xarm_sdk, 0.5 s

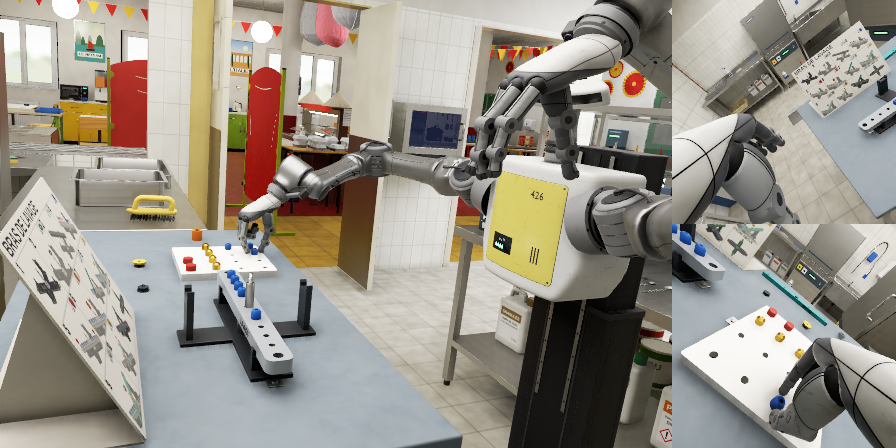R 612 -442 35, 0 0 -100, 100 9 0, 10, tips 15 32 134, 16 69 135, 7 47 80, -11 43 71. L 539 437 386, 0 0 -100, -100 0 0, 104, tips 9 10 133, 25 -112 135, 7 -113 135, -11 -113 131. Base. Camera 964 911 440, -39 -89 -23, -92 38 9
right.set_servo_cartesian([612.0, -442.0, 34.8, 180.0, -0.1, 95.0])
right.set_gripper_position(84)
right.move_thumb(15.4, 31.5, 133.9)
right.move_index(16.4, 69.1, 135.5)
right.move_middle(6.6, 46.8, 79.8)
right.move_ring(-10.6, 43.3, 71.4)
left.set_servo_cartesian([538.7, 437.3, 386.1, 179.9, 0.0, -90.0])
left.set_gripper_position(850)
left.move_thumb(8.8, 9.9, 133.1)
left.move_index(24.9, -112.5, 134.8)
left.move_middle(6.5, -112.6, 135.3)
left.move_ring(-11.3, -113.2, 131.3)
base.move(0.0, 0.0, 0.0)

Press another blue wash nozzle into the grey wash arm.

right.set_gripper_position(0)
right.move_thumb(15.7, 39.4, 132.1)
right.move_index(17.7, 58.3, 132.9)
right.move_middle(6.6, 47.0, 78.9)
right.move_ring(-10.9, 43.5, 71.1)
left.set_servo_cartesian([538.9, 437.3, 386.0, 179.9, -0.1, -90.0])
base.move(0.0, -0.1, 0.0)
